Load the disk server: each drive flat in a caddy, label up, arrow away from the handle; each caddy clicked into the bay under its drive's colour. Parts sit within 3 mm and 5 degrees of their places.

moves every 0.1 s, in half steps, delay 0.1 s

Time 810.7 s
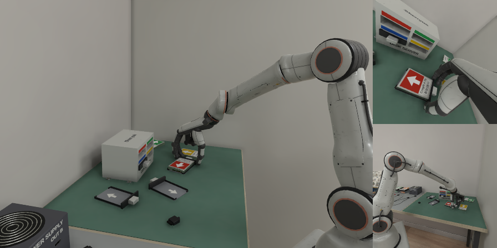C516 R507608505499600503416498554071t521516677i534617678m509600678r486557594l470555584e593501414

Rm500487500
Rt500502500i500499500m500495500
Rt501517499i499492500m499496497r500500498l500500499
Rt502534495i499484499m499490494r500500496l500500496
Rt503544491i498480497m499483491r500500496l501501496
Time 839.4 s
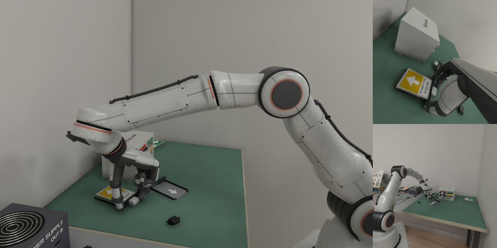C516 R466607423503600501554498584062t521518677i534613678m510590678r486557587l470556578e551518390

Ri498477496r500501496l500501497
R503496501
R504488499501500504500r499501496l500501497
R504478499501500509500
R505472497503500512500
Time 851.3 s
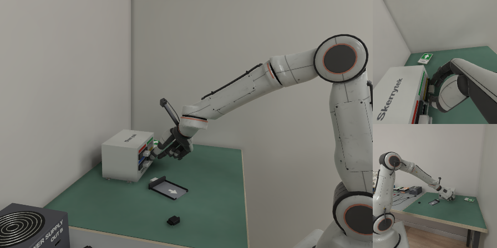C516 R475599489435575513536515592036t517539676i533596677m509596678r486557594l469556585e587500403

Rt506506499i501497500m500496499r500500496l501500496
Rt507508499i501496500m500495499
Rt507508499r500500496l501501496
R479502502501498502500m500499500r500500496l501501496
Rt505501500r500500496
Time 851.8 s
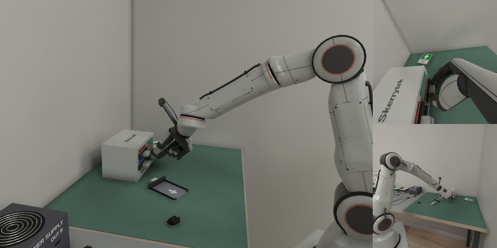C516 R475599489435575515538515591028t517544675i532595677m509591676r486557589l470556580e586500403

Rt505499501i501498500m500501501r500501496l500501497
Rt505497501r500501497l500501497
R477502501m500501501r499502499l500500499
R474502501t505496501i502499500m500501500r499501501l500499502
R474502501t506496502r500500503l501499503
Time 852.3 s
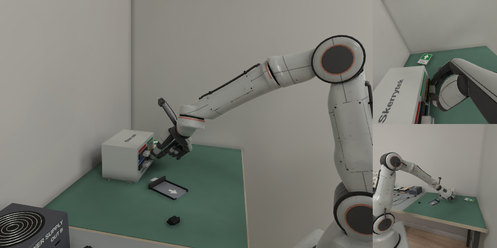C516 R475599489436575515539515591028t516544674i531595677m509593678r486558584l469557576e585500403

Rm500501500r500500504l501499503
Rt506495502r500500503l501499503
Ri502499501r500500503
R475502502l500500502
R483502500t506494502i502500501m500501501r500499502
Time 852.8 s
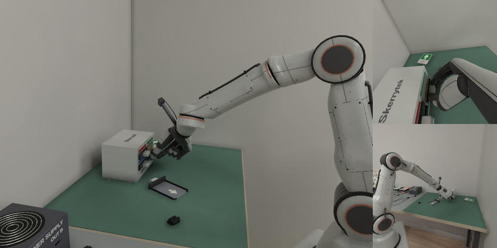C516 R475599489436575515539515591029t516544675i531594677m509593677r486558590l470556581e585500403

R493502497t506493502i502502501m500503501r500500503l500500502
R501502497t505492502i502503500m500504500r500500503l500500502
R507502496t504495502i501499501m500496500l501499502
R507500496i501492500m500491499
Rt503498501i500492500m500493500
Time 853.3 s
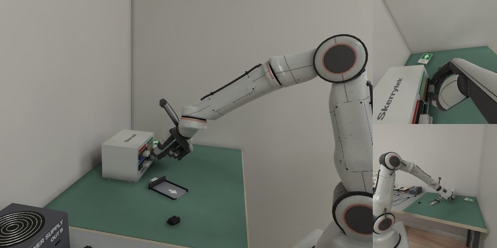C516 R476600489435574514537515592030t519541676i534593678m509591678r486558593l470555584e587499402

Rt502505499i500498499m500500499
Rt502509498i499499499m500500499r500500496l500501497
Rt502509498l501501496
Rt501504500m500499500r500500496l501501496
Rt501500500i500499499m500501500r500500496l501501496
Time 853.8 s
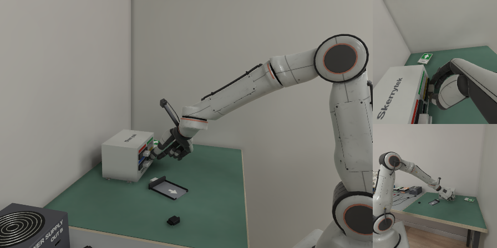C516 R476600488435574514536515592022t521547675i533591678m509589677r486558589l470556580e587499402

R506498501r500500496
R507498500t500501500i500498500r500501496l500501497
R509498499
R511498498i500499500m500499500r499501499
R511498498
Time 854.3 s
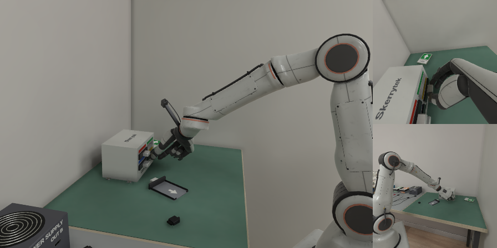C516 R477600488435574514537515592024t522545676i534591678m509590677r486558585l470558576e588499402

R507498500t499503499
hold
hold
R506498498t500504499r500501499
R509498499i500498500m500499500r500501498l500500499
Rt500505499r500501497l500501498
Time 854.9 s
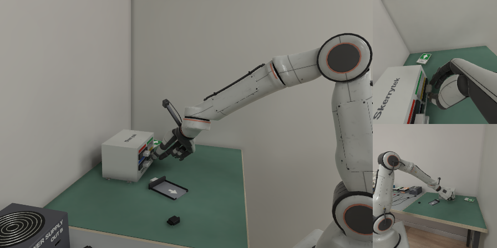C516 R478600488435574514536515592023t521546676i534591678m509589677r486559584l469558576e589499401

Rt499502500i500499500m500500501r500501498
Ri500499500r500501500l501500500
Rt500503500r500500501l501499501
Rt500502500m500499500
R500498500t500501500l500501500
Rt500499500i500501500m500501500r500500499
R497498499t500498500i500502500m500502500l500501499
R494498502t500498500i500503500m500503500
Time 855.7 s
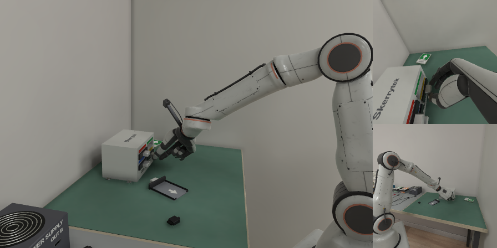C516 R478600488435574514537515592023t521545676i534591678m509589678r486559583l469559575e589499402

R491498501t500498500i500502500
R491498501i500500499
Rt501498500i500499500m500501500r500499502l500499502
Rt501498500r500497504l500500504
Rt501498500m500501500r500497505l501498507
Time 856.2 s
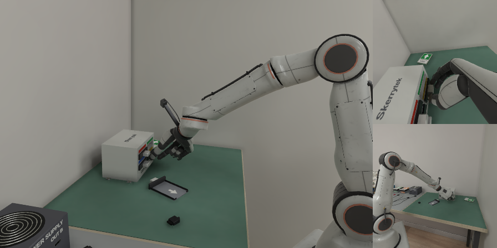C516 R476600489435575514537515592028t521543676i534593678m509592678r486558584l469558576e587499402

Rt500504500i500495500m500495500r500499509l501497508
Ri500494500m500495500
Ri500494500m500495500
Rt501500500i499498499m499500500
Rt501504499i499497499m500499500r500501499l501500499
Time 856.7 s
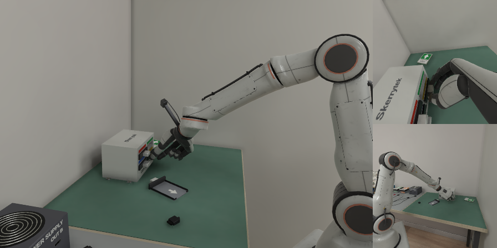C516 R476600489435574514537515592023t521544677i534590679m508587678r486557593l470555584e587499402

Rt501508498i499495498m500498499r500501496l501501497
Rt501509497i499494498m500496498r500500496l501501496
Ri499493498r500500496l501501496
Rt501508498i499492498r500500496l501501496
Rr500500496
R504498499r499501496l500501497
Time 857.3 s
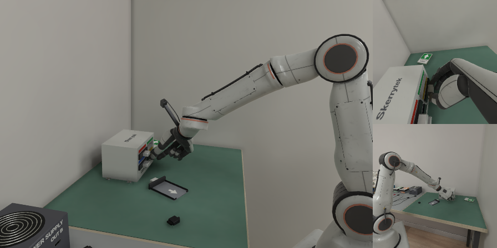C516 R476600489435574514537515592019t521546676i534589678m509583676r486557587l470557578e587499402

R507498500r499501496l500501497
R509498499
R511498498r500501497l500501497
R511498498
hold
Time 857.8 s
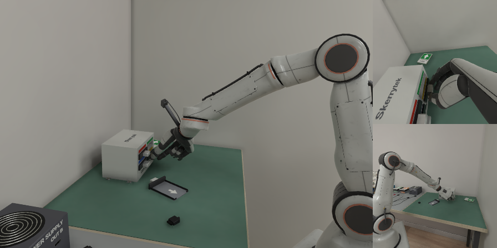C516 R476600488435574514536515592019t522546676i535590678m509583676r486558582l469559574e588499402

Rt499508498r499502498l500501499
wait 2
Rt499504499i499496499
R507498500t500500499i500499500r500499501
R506498501t500499500i500501500m500501500
R504496499t500499500i500502500m500502500
R513494498t500498500i500503500m500503500
R530490494t500498500i500503500m500504500
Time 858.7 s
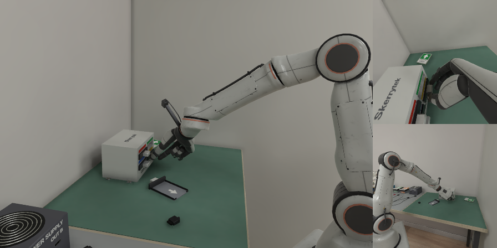C516 R478600488435575514537515592023t522544676i535592679m509585676r486559580l469560573e589499402

R556486493500498500500t500492500i499507499m500510501r500499503l500499502
R572484492499496498500t499487500i499511499m500515501r500498509l501496505
R552488506498488494500t499483500i499514499m500519501l502495506
R519494521499480488500t499482500i500516500m500519501r500500504l501498507
R502496528498478487500t500485500i500513500m500515501r500500503
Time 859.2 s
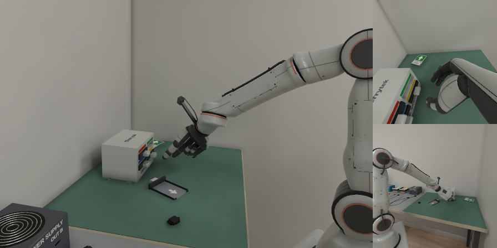C516 R490597489437577508529514595063t521525676i534609678m509608677r486557589l470555580e598497398

R500496522499480488500r500500503l500501504
R501494519500480490500r500500503
R501498516500480490500r500500503l501500502
R501496516502480489500
R501496516502482489500m500501500
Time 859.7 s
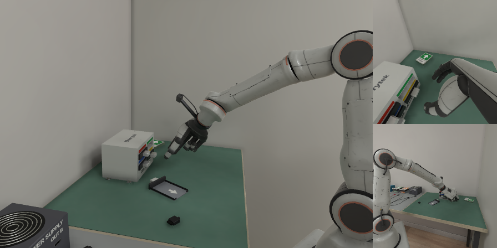C516 R490597494445584496512512599080t521516676i534617678m509616678r486557593l470556584e596497401

R500496517502482489500
R498498518502480489500
R499496523502478489500
R495496525504476488500
R491496530505472487500
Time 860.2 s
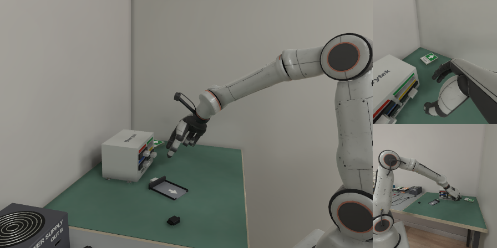C516 R489597499456589488493510599080t521515676i534617678m509617678r486557594l470556585e593499407

R490498531506470484500
R487496538507470486500
R483496543509468484500
R478496546509468484500
R474496547512468485500
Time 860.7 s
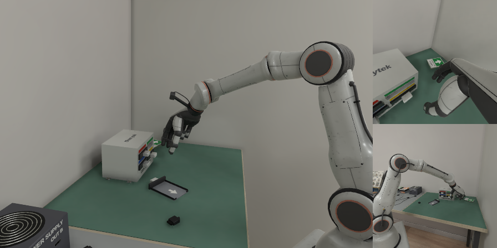C516 R485597509475595483466508594080t521515676i534617678m509617678r486557594l470556585e584504417

R472496551513468487500
R470496552514468488500
R468498556513468491500
R464498558515466490500
R461498563515466490500
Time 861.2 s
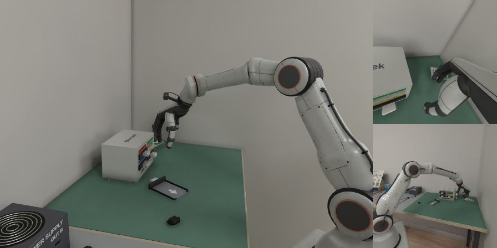C516 R477597525492599489439504579080t521515676i534617678m509617678r486557594l470556585e574515431

R458498562516468492500
R461502563517470493500
R464508558517470493500
R473512550517472496500
R480514538513476498500
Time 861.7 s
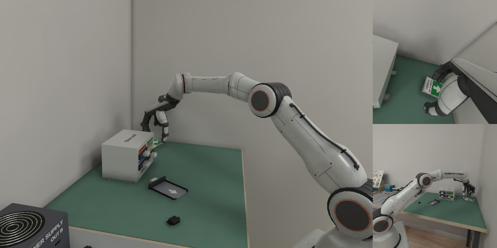C516 R467599541502600503418501557080t521516676i534617678m509617678r486557594l470556585e563535446

R487510528512482499500
R492508517507488500500
R497502507
R499500503
hold
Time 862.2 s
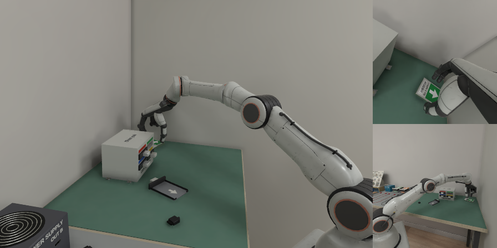C516 R465601546503600508413499549080t521516676i534617678m509617678r486557594l470556585e561542449

R502498499
R502498499
R501506502
R499514506
R499520506
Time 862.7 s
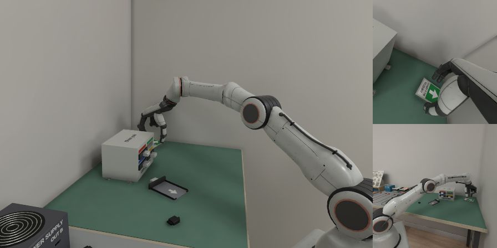C516 R465603547503600508413498549080t521516676i534617678m509617678r486557594l470556585e561543450

R501520502501502502500
R502520499
R502516499
hold
R502500499
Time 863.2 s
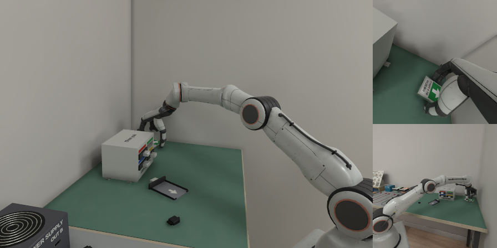C516 R464608547502600508413498550080t521516676i534617678m509617678r486557594l470556585e561543450

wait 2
Rt500503500i500497500m500497500
Rt500509500i500491500m500492500
Rt500512500i500488500m500488500
Rt500503500i500499500m500499500
Rt500506499i499499500m500500499r500501497l500500497
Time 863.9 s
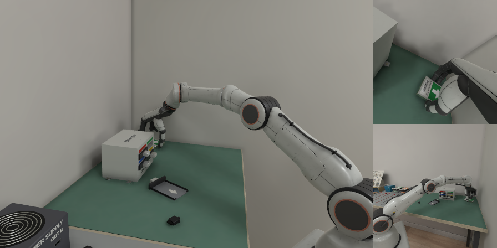C516 R464608547502600509413498550067t521522677i534609678m509610678r486557594l470556585e561543450

Rt501511499i499497500m500498499r500500496l501500496
R502496499m500496499r500500496l501501496
R503480498t501512499i500492499m500493499r500500496l501501496
R506460491500502500500i500491499m500493499r500500496
R514438474502512499500m500493499r500501496l500501497
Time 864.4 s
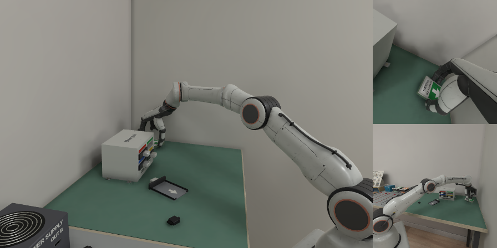C516 R465604546502600508414498550058t522527676i534608678m509607677r486557587l470557578e561541449

R524430457502520499500t500511498i499493499m500495499r500501496l500501497
R537446444500524500500t499495501i500502501m500500501r500500503l500499503
R544468441500526500500
R529488461500516500500l500499503
R512496485r500500503l500500502
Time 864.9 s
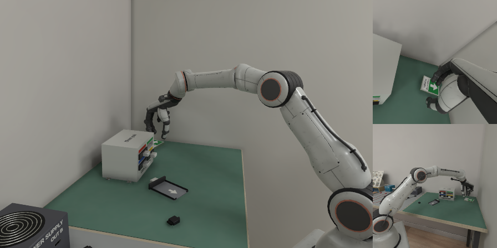C516 R473592534502600509425496566054t521529676i533605678m509604678r486557589l470556580e569520434

Rt500499500r500500503l500500502
Rr500500503l500500502
Rr500500503l501500503
hold
B503495506
B511483519
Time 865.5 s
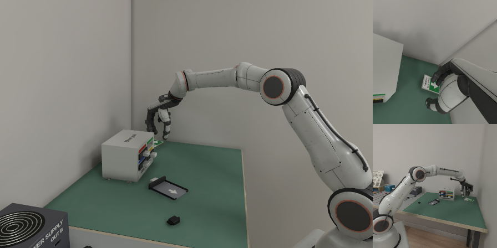C516 R473593534503600509425497566054t521529676i533605678m509604678r486557594l470556584e569520435

B520470534
B526462543
B528459547
B525463542
B517474531
